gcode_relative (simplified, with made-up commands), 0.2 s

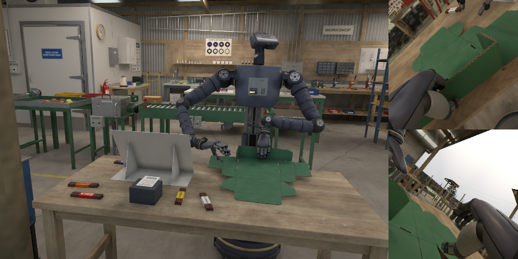R 508 -180 113, 32 67 -67, 29 61 74, 48, tips 15 16 125, 21 78 125, 4 78 125, -12 79 122, -28 81 109. L 343 24 75, -11 -2 -99, -98 14 11, 0, tips 16 -43 122, 20 -56 125, 4 -56 124, -12 -55 122, -28 -55 109. Base. Camera 2011 -123 611, -96 -15 -23, -16 99 2

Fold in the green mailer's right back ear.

T1 G91 G1 X21.5 Y-16.5 Z-12.4 A1.1 B-0.2 C-4.7 S50.7
T1 M100 (thumb) -0.1 -1.2 0.0
T1 M100 (ring) 0.0 0.9 0.0
T1 M100 (little) 0.0 0.9 0.0
T2 G91 G1 X0.3 Y0.1 Z0.1 A-0.1 B-0.2 C0.0 S0.0
